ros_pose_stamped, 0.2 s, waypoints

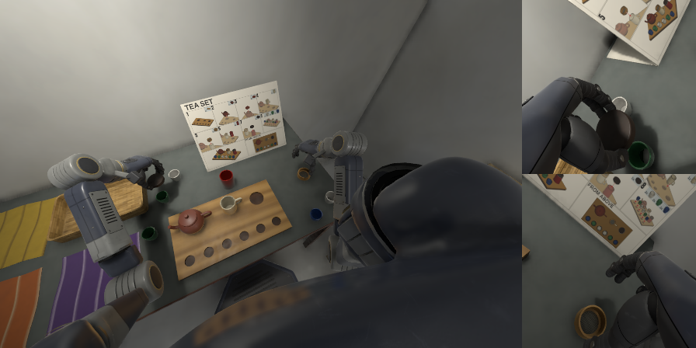R 406 -360 121, 0 0 -100, 100 6 0, 86, tips 15 -4 124, 24 97 125, 6 97 125, -10 40 66, -21 39 60. L 558 176 143, 1 0 -100, -82 57 0, 48, tips 16 -15 124, 24 -78 125, 7 -78 125, -10 -43 56, -22 -42 51. Base. Head -25 56. Camera 96 -31 674, 50 -23 -83, -42 -91 0
right_pose: {position: {x: 0.4063, y: -0.3601, z: 0.1214}, orientation: {x: -0.684, y: -0.729, z: 0.000, w: 0.001}}
right_gripper: {position: 0.0858}
right_thumb: {thumb_x: 0.0151, thumb_y: -0.0040, thumb_z: 0.1241}
right_index: {index_x: 0.0239, index_y: 0.0968, index_z: 0.1253}
right_middle: {middle_x: 0.0061, middle_y: 0.0969, middle_z: 0.1250}
right_ring: {ring_x: -0.0098, ring_y: 0.0402, ring_z: 0.0660}
right_little: {little_x: -0.0213, little_y: 0.0387, little_z: 0.0596}
left_pose: {position: {x: 0.5583, y: 0.1761, z: 0.1433}, orientation: {x: -0.462, y: 0.887, z: 0.000, w: 0.003}}
left_gripper: {position: 0.0477}
left_thumb: {thumb_x: 0.0157, thumb_y: -0.0151, thumb_z: 0.1243}
left_index: {index_x: 0.0238, index_y: -0.0782, index_z: 0.1253}
left_middle: {middle_x: 0.0066, middle_y: -0.0775, middle_z: 0.1252}
left_ring: {ring_x: -0.0100, ring_y: -0.0433, ring_z: 0.0558}
left_little: {little_x: -0.0221, little_y: -0.0419, little_z: 0.0511}
base: {forward: 0.0000, left: 0.0000, turn_left: 0.000}
head: {pan: -0.435, tilt: 0.981}

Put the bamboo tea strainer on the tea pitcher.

right_pose: {position: {x: 0.4099, y: -0.3903, z: 0.0854}, orientation: {x: -0.705, y: -0.709, z: -0.001, w: -0.002}}
right_thumb: {thumb_x: 0.0152, thumb_y: -0.0039, thumb_z: 0.1242}
right_index: {index_x: 0.0239, index_y: 0.0970, index_z: 0.1253}
right_middle: {middle_x: 0.0061, middle_y: 0.0971, middle_z: 0.1250}
right_ring: {ring_x: -0.0099, ring_y: 0.0401, ring_z: 0.0648}
right_little: {little_x: -0.0206, little_y: 0.0388, little_z: 0.0591}
left_pose: {position: {x: 0.5591, y: 0.1769, z: 0.1435}, orientation: {x: -0.458, y: 0.889, z: -0.001, w: 0.003}}
left_gripper: {position: 0.0331}
left_thumb: {thumb_x: 0.0162, thumb_y: -0.0321, thumb_z: 0.1214}
left_index: {index_x: 0.0227, index_y: -0.0688, index_z: 0.1237}
left_middle: {middle_x: 0.0065, middle_y: -0.0682, middle_z: 0.1224}
left_ring: {ring_x: -0.0102, ring_y: -0.0435, ring_z: 0.0556}
left_little: {little_x: -0.0217, little_y: -0.0420, little_z: 0.0512}
